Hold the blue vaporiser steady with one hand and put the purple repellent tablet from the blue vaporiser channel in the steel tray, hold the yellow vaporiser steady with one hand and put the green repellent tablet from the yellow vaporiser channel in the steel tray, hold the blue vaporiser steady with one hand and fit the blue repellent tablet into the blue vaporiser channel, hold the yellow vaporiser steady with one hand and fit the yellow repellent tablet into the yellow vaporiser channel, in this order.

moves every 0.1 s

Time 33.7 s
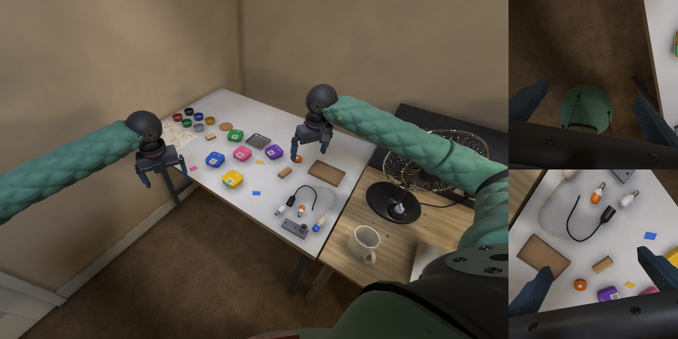C547 R546636400500600500406500466110e651606335 L425642374500600500594500534110e333599288

R499498498500500500460 L499499499500500500494
R497500498501502500460 L500500502500501500500
R494503497502506499460e495503505 L502502506500502500500
R487510493503513498465e492501509 L505506515500505500500
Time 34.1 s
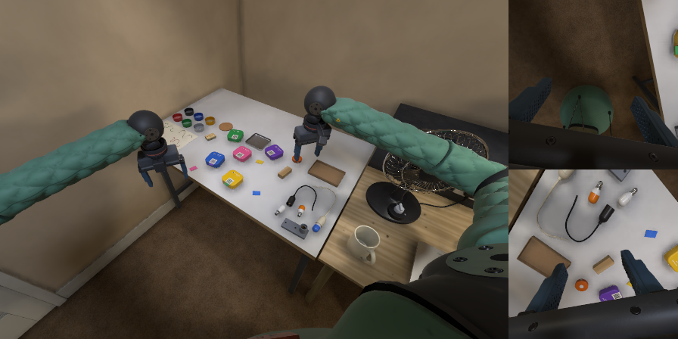C547 R544638399501600501404501472070e651606335 L425643376500600499595500532104e334599289

R479516490505521498500e487511509 L508511525499508500500
R472523487508528498500 L510516535499511500500
R468527485510532499500 L512518540499513501500
R465529484511535500500e470533508 L514519543500514501500
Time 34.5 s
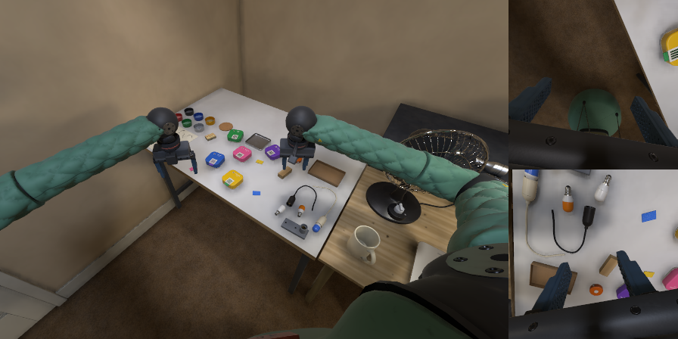C547 R532649394506599512401504515056e644614337 L430651392499600497599501515104e343600299

R464528483512535500500e470526512 L514518544500514500500
R464528483513535501500e471517516 L514519544499514500500
R464529483513535503500e472511519 L514520544499514500500
R465527486513534505500e471507521 L514519544500514500500
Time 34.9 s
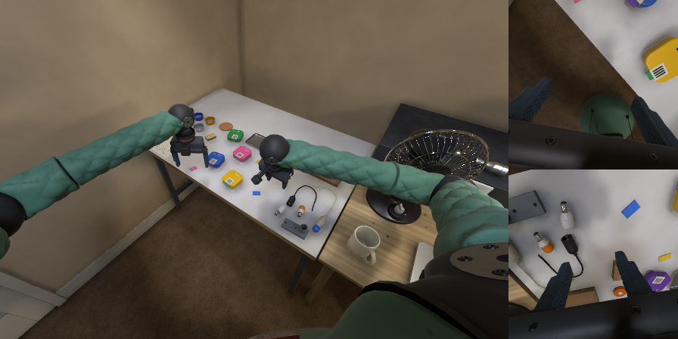C547 R519660388513596523418497557056e633622343 L435659409499600495600501497104e357601313

R466524491514533505500e468505523 L513519543500514500500
R466519499515533506500e465502526 L514518544499514500500
R467514508515533508500e464498528 L514519545499514500500
R468509516516533509500e463495529 L514520545500514500500
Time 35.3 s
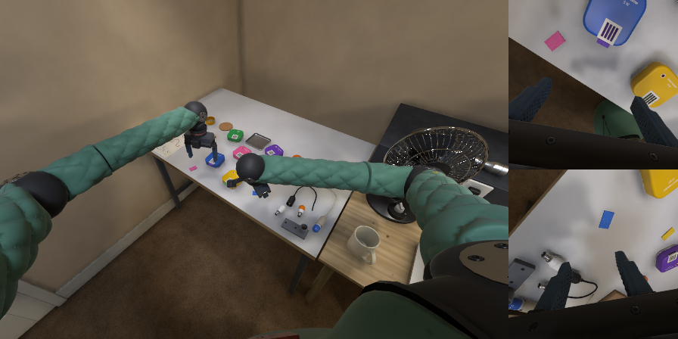C547 R503670389520591537460473588056e619622353 L442669430498600493597501474104e374600325

R468505521516533510500e461491530 L514520545500514500500
R468504523517532511500e460488530 L513517541500513500500
R469503523517530512500e460487528 L511515536500511500500
R469503523518529513500e460486526 L508511527500509500500
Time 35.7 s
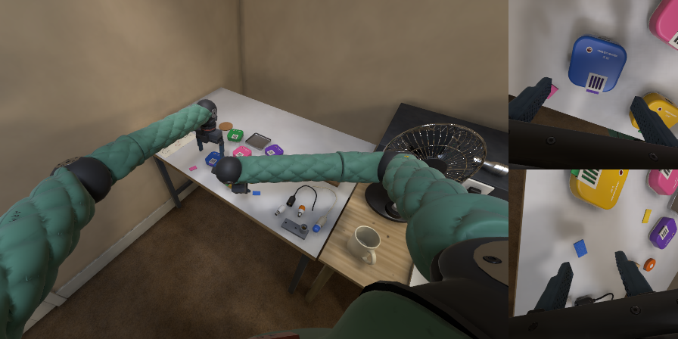C547 R490672398526584549509448585056e603617365 L447677447497600492591499457104e396599335

R469503523519529514500e458485525 L506505517500506500500
R469503522519528514500e457485523 L502501508501503501500
R469503522519527515500e456485521
R468503523520527517500e455484519
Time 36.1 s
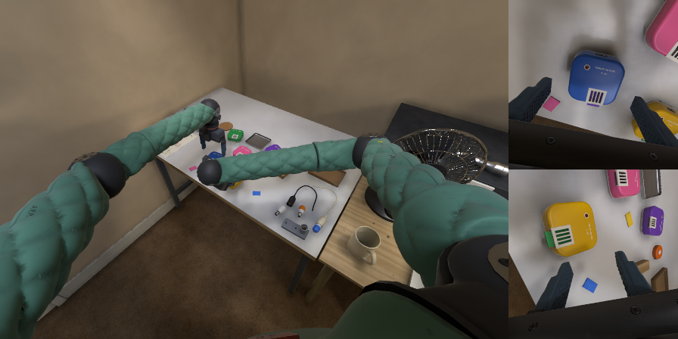C547 R478675407531576558547435560056e585611374 L448679450496600492589500454104e404598338

R468503524520526518500e452483518
R469504523520524518500e453484515
R469504523521524519500e450483514
R469504523522524520500e448485511 L500498499
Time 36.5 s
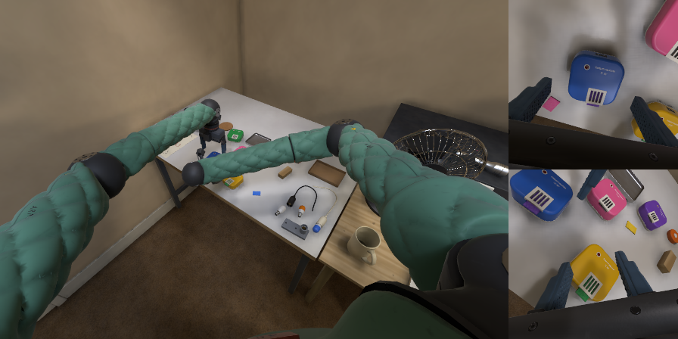C547 R464677419536564568581443511056e566603381 L449679450496600492589500454104e404598338

R469503524522522521500e447486508
R469504523522520521500e447487505
R468503523523520522500e443487503
R471503520522518521500e447492499
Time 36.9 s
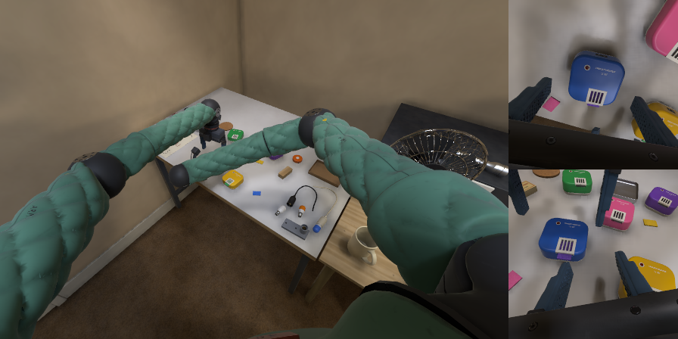C547 R453680429540553575591469474056e545596384 L449679451496600492589500454104e405598338

R474502519520515520500e451493497
R481501514515510515500e462495496
R487500509509506510500e472499496
R493499504505503505500e483503496
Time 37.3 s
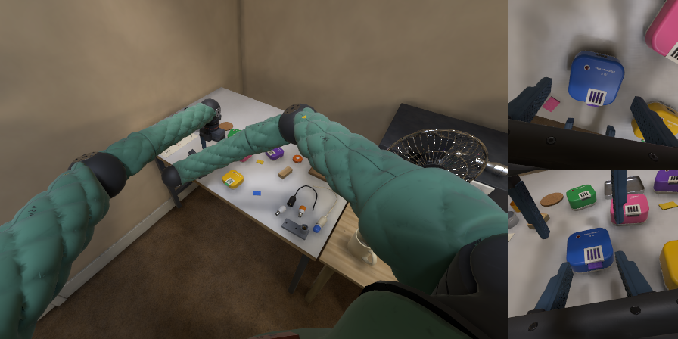C547 R445681435542544579589498455056e531592383 L449679450496600492589500454104e405598338

R498498500502501502500e490505497
L500498498
R500498499
hold
R499499499
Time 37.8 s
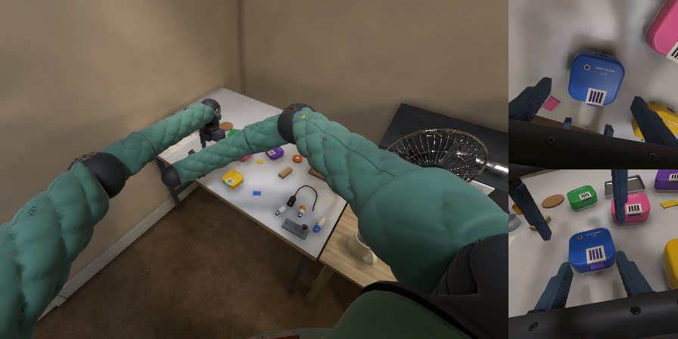C547 R444681436541544580589500454056e530592383 L449679450496600492589500454104e405598338

R499500499500500500484
R500501498e492504497 L500501498
R501504498500500500476e488499498 L500505497500500500492
R501508499e484496498 L501510496
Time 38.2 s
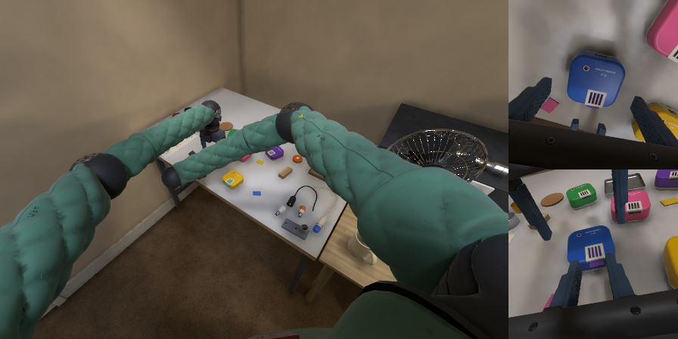C547 R444683436541544580589500454032e529591383 L449681450496600492589500454104e405599338

R502512500e483498497 L501514496
R502513501500499500500e486504496 L500517497
R502512503 L499518497501499499500
R503510503 L499518497
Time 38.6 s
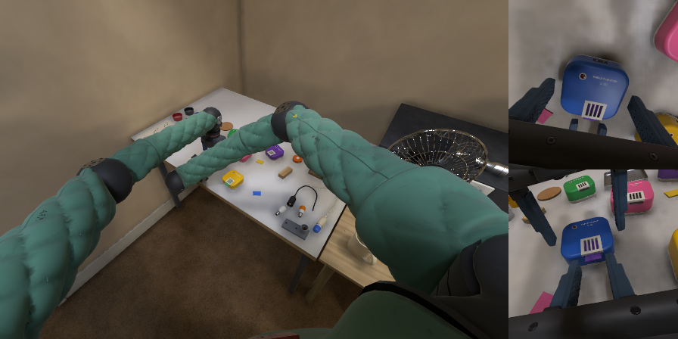C547 R445688437541544580589500455032e526590383 L450688450496600492589500454096e408602337

R502506503 L499514497500500500500
R501502502 L500508498
R501500500 L499504498
R501499499
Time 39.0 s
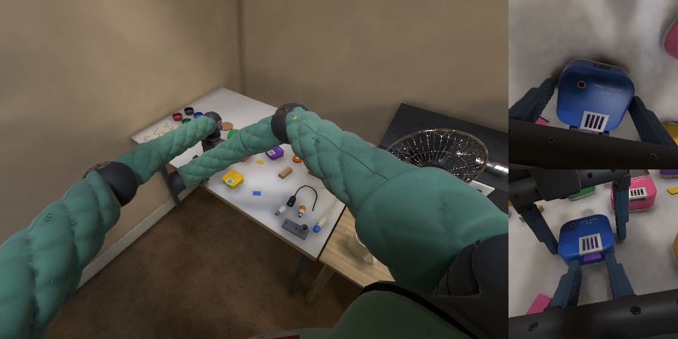C547 R445690438541544580589500455032e525591383 L449693449496600492589500454096e410605337

hold
R500498499500500500483 L500498498500500500476
L500498498
hold
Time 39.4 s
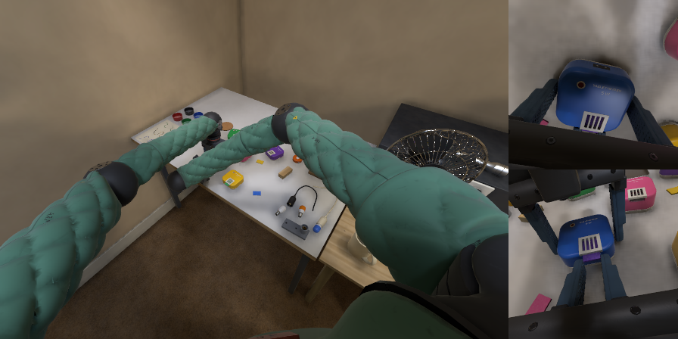C547 R446690438541544580589500455021e526591383 L449693449496600492589500454079e411605337

hold
hold
R500499499500500500493
hold
R500499499500500500504 L500497498501500500490
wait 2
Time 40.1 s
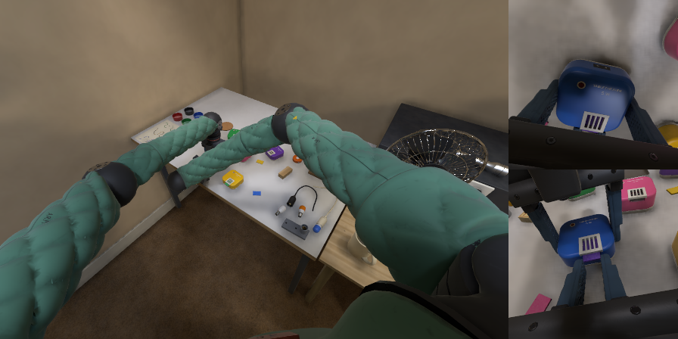C547 R446690438541544580589500455021e526591383 L449693449496600493589500454079e410605337

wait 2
R499499497
R497499495
R495499490
R493498486
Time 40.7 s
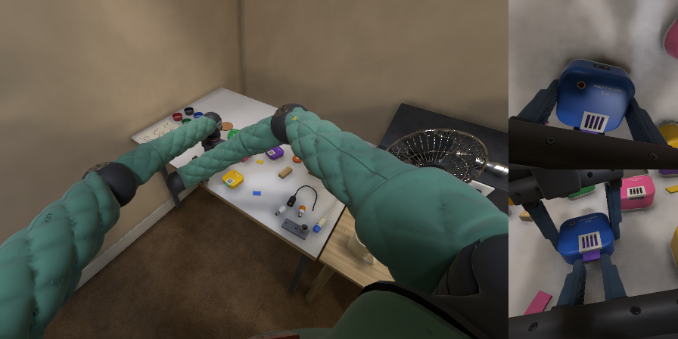C547 R445690437541544580589500455021e525592383 L449693449496600493589500454079e410605337

R492498484
R492498484 L499498498
R493498486
R495498489
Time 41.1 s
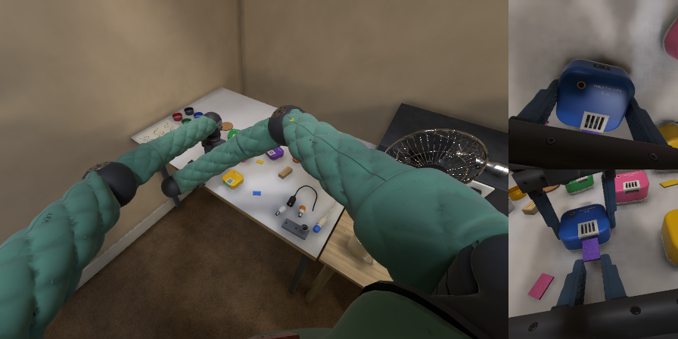C547 R442690431540544580589500455021e523592382 L449693449496600492589500454079e410605337

R497498494 L500498498500500500500
hold
hold
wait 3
R500497498
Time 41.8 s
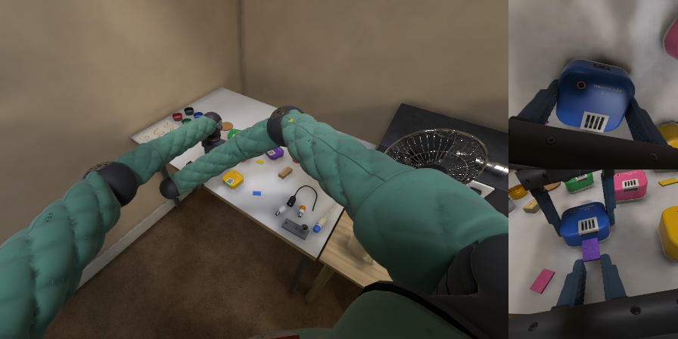C547 R441690429541544580589500455021e523593382 L449693449496600492589500454079e410605337

hold
hold
hold
R501497496
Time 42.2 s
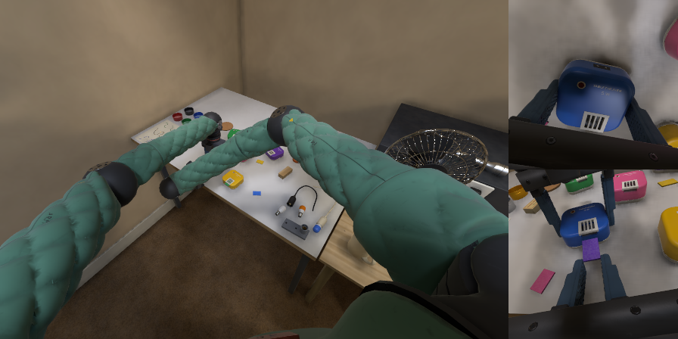C547 R441690429541544580589500455021e523592382 L449693449496600492589500454079e410605337

R504495493
R509491487
R514488483
R521486481e512488506
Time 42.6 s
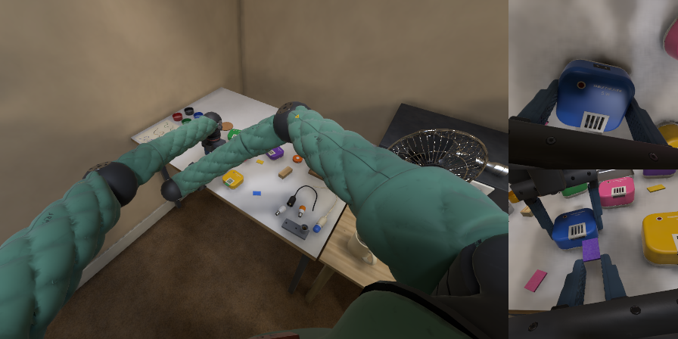C547 R446686424540544580589500455021e527590383 L449693449496600492589500454079e410605337

R529484480e511477508
R538483483499501500500e523474510
R545483488497501501500e534482509
R548487498496501501500e543486508
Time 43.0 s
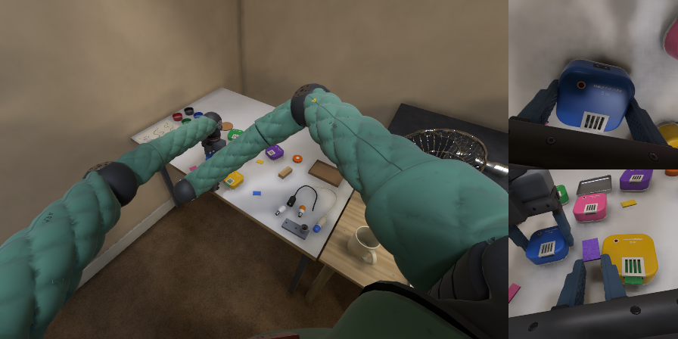C547 R462680418540547579589500455021e538580388 L449693449496600492589500454079e410605337

R545488509496501501500e542486506
R542493522495501502500e541488504
R536495533495500503500
R535498541494500503500
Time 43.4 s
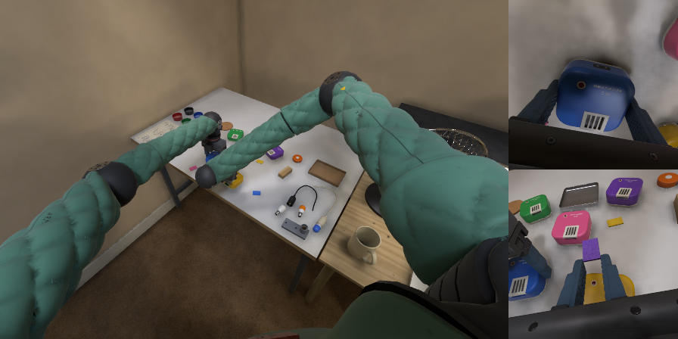C547 R478678429538554575589500454021e556572390 L449693449496600492589500454079e410605337

R533498542494500503500e539502497
R533497543494500503500e536503496
R533498544494500503500e528498497
R530498545495500503500
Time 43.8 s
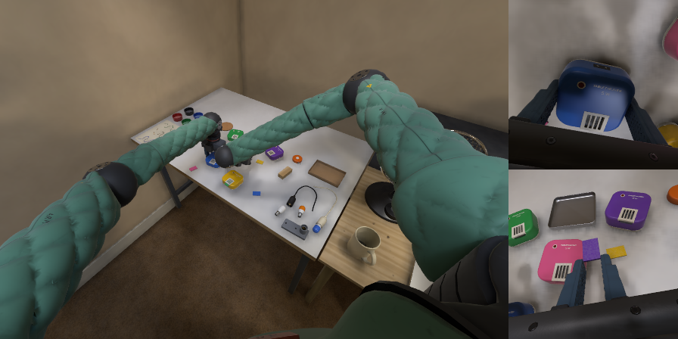C547 R492678448536562570589500454021e572570389 L449693449496600492589500454079e409605337

R527499545495500503500
R520501546495500503500
R512503548495500503500e493507500
R506504552495499503500e482510502
